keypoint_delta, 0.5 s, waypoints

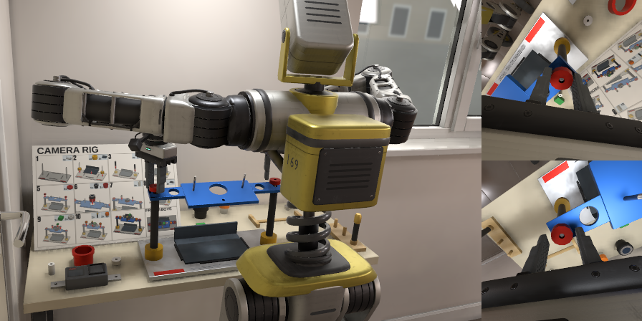R 138 429 1235, 0 100 0, -100 0 -10, 42. L -191 441 1111, 1 100 0, -77 0 63, 32. Base. Camera 668, 2 30 95, 100 -8 0

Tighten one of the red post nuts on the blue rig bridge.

R501512499498500501498499501 L500502500507499495492499507 B500500500
